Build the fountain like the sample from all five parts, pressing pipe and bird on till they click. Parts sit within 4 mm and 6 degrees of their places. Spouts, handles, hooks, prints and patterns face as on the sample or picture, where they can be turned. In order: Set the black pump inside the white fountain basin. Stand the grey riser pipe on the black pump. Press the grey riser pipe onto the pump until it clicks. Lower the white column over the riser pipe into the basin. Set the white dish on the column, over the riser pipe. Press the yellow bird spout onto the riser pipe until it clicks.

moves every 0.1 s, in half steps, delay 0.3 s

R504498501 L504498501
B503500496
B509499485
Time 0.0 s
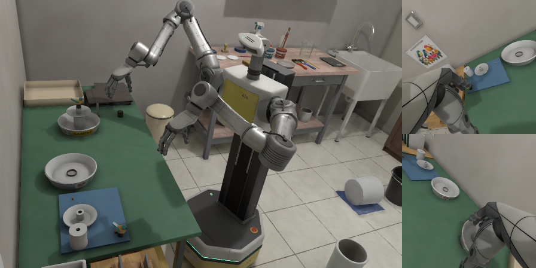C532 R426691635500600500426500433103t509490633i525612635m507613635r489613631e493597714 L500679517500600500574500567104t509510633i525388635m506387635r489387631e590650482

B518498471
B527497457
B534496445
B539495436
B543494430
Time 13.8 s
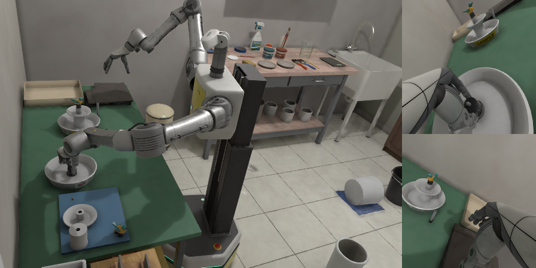C532 R408691701500600500402500479103t509490633i525612635m507613635r489613631e506597736 L394739536500600501567500426017t515474634i517430636m507452568r489454560e480652479

Lt498486497
Lt499493498i501507498
L502498498t500500499i501500500
L502496498t500501500i501499500
hold
L502492500t500501500i500499500
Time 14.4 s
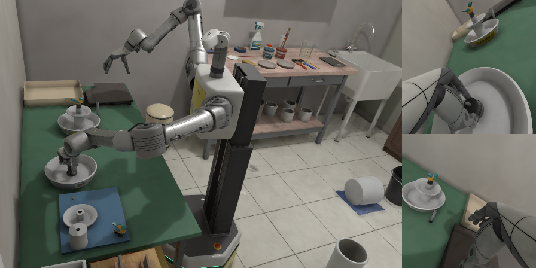C532 R408691701500600500402500479103t509490633i525612635m507613635r489613631e506597736 L394739536500600501567500426017t514474634i517430635m507452568r489454560e481652479

L502486500
L502474502t499504500i500495500m500500501r500500501
L503460505t499504500i499493500m500501506r500502505
L504450521r500501506
L506442548500502500500t500501500m500500506r500501506
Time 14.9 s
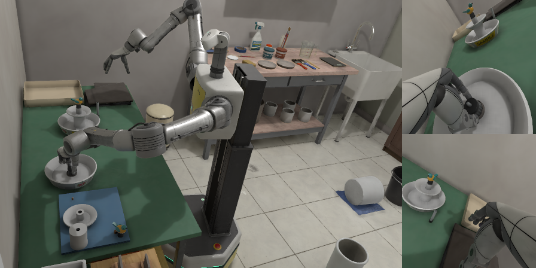C532 R408691701500600500402500479103t509490633i525612635m507613635r489613631e506597736 L394738536500600501567500426021t514477634i517427636m507452568r489454560e481652479

L507440574t500499500m500500506r500501506e477462526
L510448593500504500500m500500506r500501505e469462535
L510458599500504500500e464472540
L510464601500504500500e462480544
L510468601500504500500m500500501e461480548
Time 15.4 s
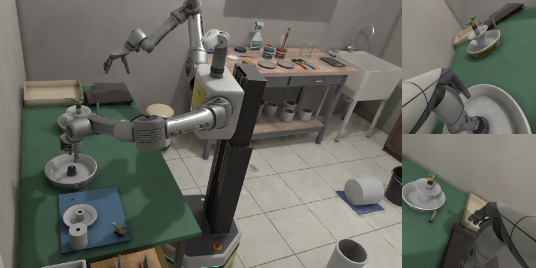C532 R409690701500600500402500479103t509490633i525612635m507613635r489613631e506597736 L394725545500600501566501425027t514480634i516420636m507452576r489456568e480644481

L510468601500506500500
L510468601
L510466601502504500500
L510468603502506500500
L508470603e462486566
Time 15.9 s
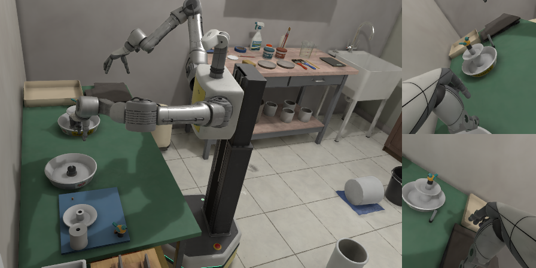C532 R408691701500600500402500479103t509490633i525612635m507613635r489613631e506597736 L396716572501600500563500422026t514479634i516420636m507453580r489456571e470637493

L508474603500504502500e463486571
L506474603500504502500e464490575
L504478602502504500500e465496579
L502482604502506500500e469496584
L499488606
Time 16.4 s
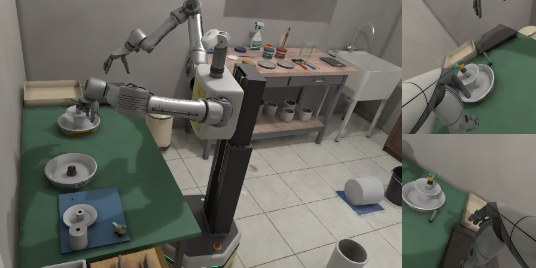C532 R408691702500600500402500479103t509490633i525612635m507613635r489613631e506597736 L398708600500600500560500420026t514479634i516420636m507453580r489456571e460633509

L497494605502504502500
L493502604502504502500
L487510603500504502500e478524602
L482522598500504502500e481534604
L477532595502504502500e487542605
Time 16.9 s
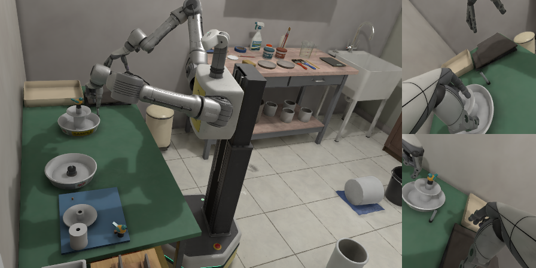C532 R408691702500600500402500479103t509490633i525612635m507613635r489613631e506597736 L397704629501600500557500417026t514479634i516420636m507453580r489456571e452632532

L476540589502504502500e494550603
L475542583
L482540564502502502500
L489534537
L496522513
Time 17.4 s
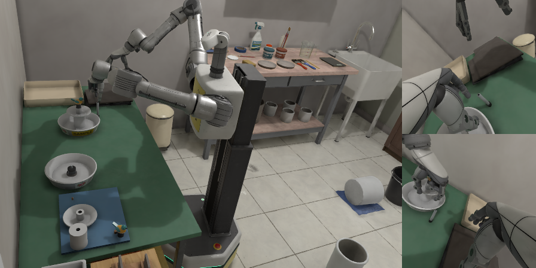C532 R408691702500600500402500479103t509490633i525612635m507613635r489613631e506597736 L392711656501600499553499415026t514479634i516420636m507453580r489456571e448641559

L500510502
hold
L503498496
hold
L503506496t501497500i500504500
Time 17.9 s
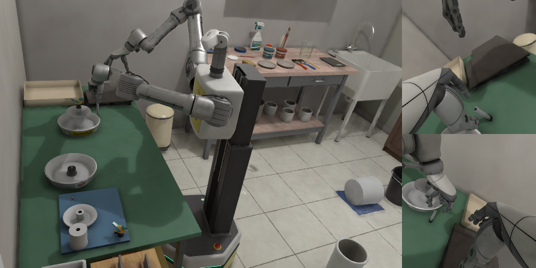C532 R408691701500600500402500479103t509490633i525612635m507613635r489613631e506597736 L389719666500600500552500415026t514479634i516420636m507453580r489456571e449650571

L503520496t501496501i500506500
L503532496i500506500
L503536496t501496500i500506500
L502528498t501495500i500506500
Lt501494500i500506500e502508511
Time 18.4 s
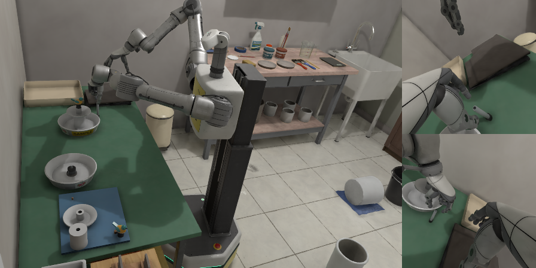C532 R409691702500600500402500479103t509490633i525612635m507613635r489613631e506597736 L389721666500600500552500415023t514477634i516423636m507453580r489456571e449651571

L504500499i500506500
Lt501495500i501506500
Lt501495500i501506500
Lt501495500i501506500
Lt501495500i500506500
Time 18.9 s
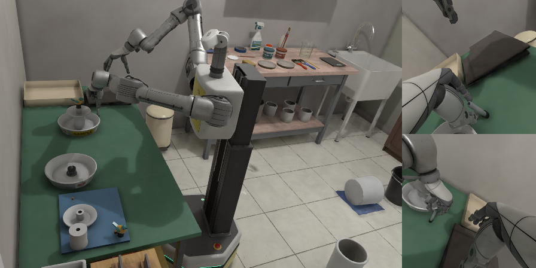C532 R408691702500600500402500479103t509490633i525612635m507613635r489613631e506597736 L389727665500600500552500415011t515470635i517432636m507453580r489456571e449654572

Lt501495500i500506500
Lt500498499i500503499
Lt500494498i501507497m500500499r500500499
Lt501489496i502511495m500500496r500500497
Lt502485496
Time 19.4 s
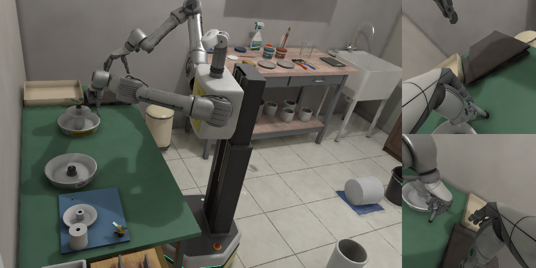C532 R408691702500600500402500479103t509490633i525612635m507613635r489613631e506597736 L389727665500600500552500415002t516464635i517439637m507453580r489456571e449654572

Lt502482495i502510495m500500497r500500497
Lt501484496i502513496m500500497r500500497
Lt501487496i502515495m500500497r500500497
Lt501488497m500500497r500500497
Lt501488496m500500497r500499497
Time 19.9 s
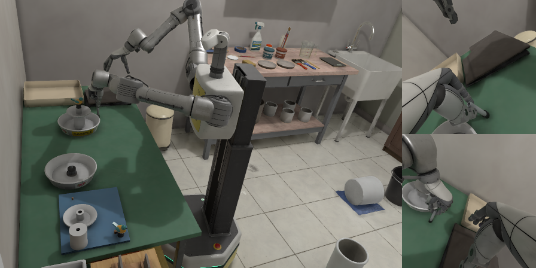C532 R408691702500600500402500479103t509490633i525612635m507613635r489613631e506597736 L389727665500600500552500415000t516463634i517440636m507453576r489456568e449654572

L505498497t501487496m500500497r500499497
Lt501486496m500500497r500499497
Lt501486496m500500497r500499498
Lt501486496m500499497
Lt501486496r500499499
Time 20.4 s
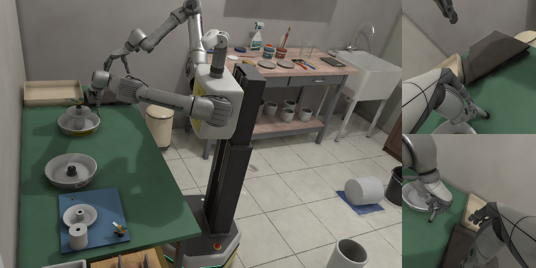C532 R408691702500600500402500479103t509490633i525612635m507613635r489613631e506597736 L389727665500600500552500415000t516463635i517441636m507453572r489455563e449654571

L502496498t501486496
L503486496t501486496
L505472497t501486496
L505450497t501486496
L503428492t501486496
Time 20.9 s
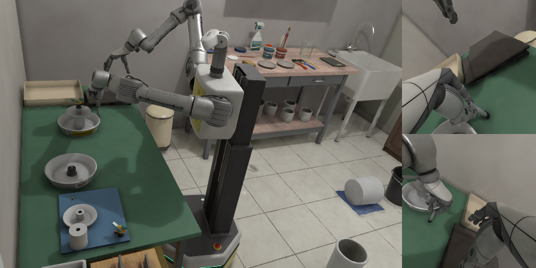C532 R408691702500600500402500479103t509490633i525612635m507613635r489613631e506597736 L389727665500600500552500415001t516463635i517441636m507451568r489454561e449654571

L503406482t501486496e503446482
L505398470t501486496e505436472
L505400450t500486496
L505414430t500486496
L506434412t500486496
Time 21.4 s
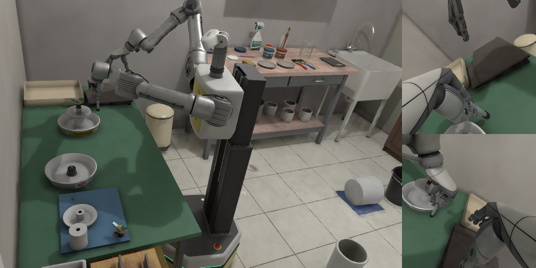C532 R408691702500600500402500479103t509490633i525612635m507613635r489613631e506597736 L389713664500600500552500415001t516463635i517441636m507451568r489454560e449645568

L506454397t500486496
L505470391t500486496e511482404
L506484387t500486496e515486407
L506492385t500486496e519494406
L506496387500500500500t500486496e521502408
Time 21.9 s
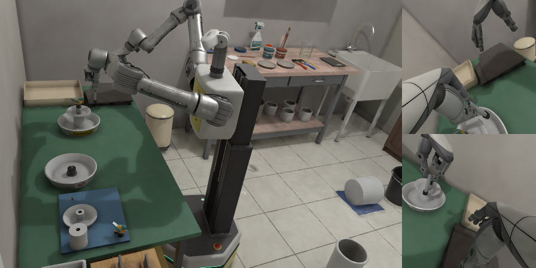C532 R408691701500600500402500479103t509490633i525612635m507613635r489613631e506597736 L390692645499600500552501415001t516463635i517441636m507451568r489454560e450632548

L506502387t500486496e524506413
L506506385t500486496e527510416
L506506385t500486496e531514418
L506508387500500498500t500486496e532514424
L506510387t500486496
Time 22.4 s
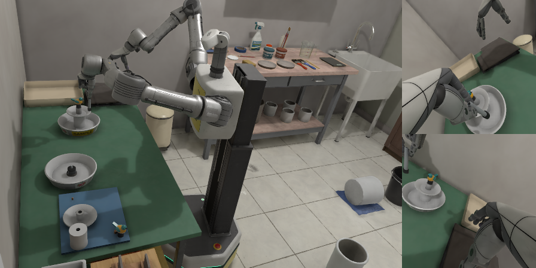C532 R408691701500600500402500479103t509490633i525612635m507613635r489613631e506597736 L391690615499600501553502415001t516463635i517441636m507451568r489454560e456629522

L506512387t500486496
L508512388t500486496
L506512387t500486496e541514440
L506512389t500486496
L508512390500500500500t500486496
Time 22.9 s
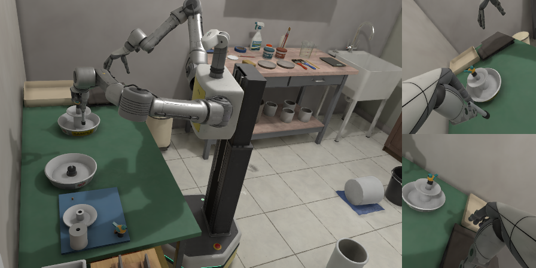C532 R408691701500600500402500479103t509490633i525612635m507613635r489613631e506597736 L392693585499600501552502415001t516463635i517441636m507451568r489454560e466633500

L508512390t500486496
L506514389t500486496e538520458
L505516395t500486496e535516466
L507520406t500486496e527518472
L506522434t500486496
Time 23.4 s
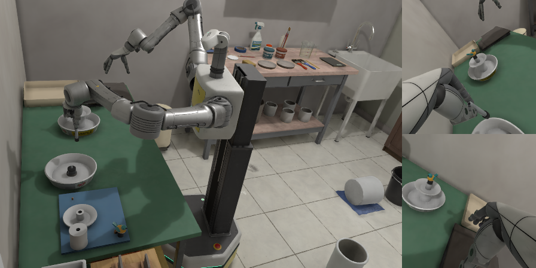C532 R408691701500600500402500479103t509490633i525612635m507613635r489613631e506597736 L393697556499600502552502415001t516463635i517441636m507451568r489454560e478638484

L502522464t500486496
L501512486t499486496
L502504498t499486496
Lt499486496
Lt499486496
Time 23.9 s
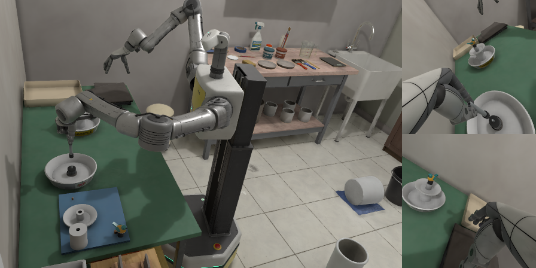C532 R409690701500600500402500479103t509490633i525612635m507613635r489613631e506597736 L394702535499600502553502415001t516463635i517441636m507451568r489454560e485642477

Lt499486496
Lt499486496
Lt499486496
L502498500t499486496
Lt499486496
L502498500t499486496
Lt499486496
Lt499486496
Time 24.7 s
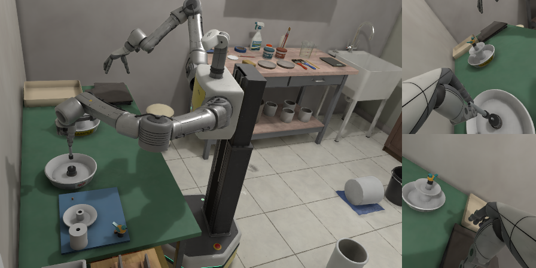C532 R408691701500600500402500479103t509490633i525612635m507613635r489613631e506597736 L394703535499600501553502415001t516463635i517441636m507451568r489454560e485643477

L502508500t499486496
L502522502498500500500t499486496
L502536502t499486496
L502544500498500500500t499486496
L502542498t499486496
L502530498t499486496
L502520498t499486496
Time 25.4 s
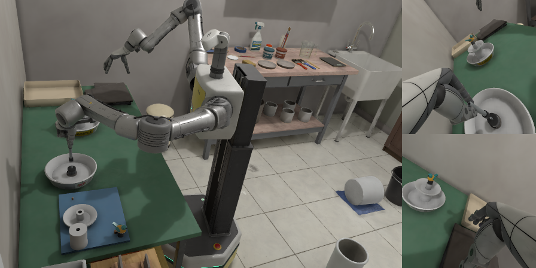C532 R408691701500600500402500479103t509490633i525612635m507613635r489613631e506597736 L394707536499600500552501415001t516463635i517441636m507451568r489454560e484645477

L504516499t499486496e495504503
L502510500t499486496
Lt499486496
Lt499486496
Lt499486496
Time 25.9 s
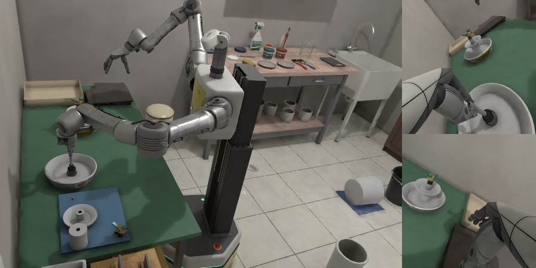C532 R408691701500600500402500479103t509490633i525612635m507613635r489613631e506597736 L394716535500600500552500415001t516463635i517441636m507451568r489454560e483648477

Lt499486496
Lt499493498i501507498
Lt500499500i500501500
L502498498t500501500i500499500
hold
L502490498t500501500i500499500
L504478499t500501500i500499500
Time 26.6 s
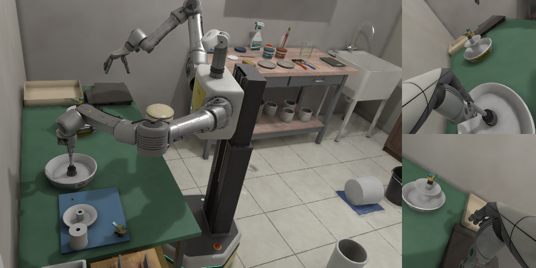C532 R409691701500600500402500479103t509490633i525612635m507613635r489613631e506597736 L393716535499600500552500415002t516464635i517440637m507451568r489454560e483648478

L504466501t499505499i499495499m500500501r500500501
L502462500t499506499i499492499m500499504r500502505
L502468500t499503499i499493499m500500505r500503507
Lt500499500m500502508r500502507
L502496498i500499500m500501505r500501506
